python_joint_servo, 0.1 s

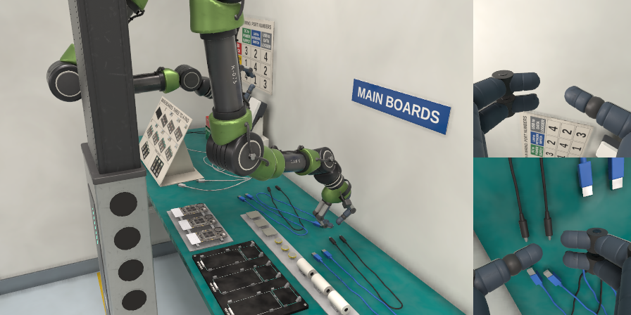R joints -19 2 74 -26 -42 -140, 502 -112 867, 0 0 -100, -99 13 0, 17, tips 0 -18 129, 12 16 130, -12 17 131. L joints 1 -50 143 -1 -32 1, 393 231 1263, 98 3 19, 19 0 -98, 23, tips 0 20 130, 12 -20 130, -12 -19 130. Torso joints 842. Base. Camera -244 -1024 1557, 39 84 -38, 91 -42 0
right.servo_j([-0.326, 0.028, 1.296, -0.445, -0.729, -2.436])
right.gripper.move(0.017)
right.move_thumb(0.000, -0.018, 0.129)
right.move_index(0.012, 0.016, 0.130)
right.move_middle(-0.012, 0.017, 0.131)
left.servo_j([0.025, -0.876, 2.489, -0.011, -0.553, 0.015])
left.gripper.move(0.023)
left.move_thumb(0.000, 0.020, 0.130)
left.move_index(0.012, -0.020, 0.130)
left.move_middle(-0.012, -0.019, 0.130)
torso.move(0.842)
base.move(0.000, 0.000, 0.000)

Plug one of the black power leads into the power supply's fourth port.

right.servo_j([-0.325, 0.098, 1.084, -0.541, -0.610, -2.309])
left.servo_j([0.026, -0.875, 2.489, -0.010, -0.554, 0.013])
left.move_thumb(0.000, 0.020, 0.129)
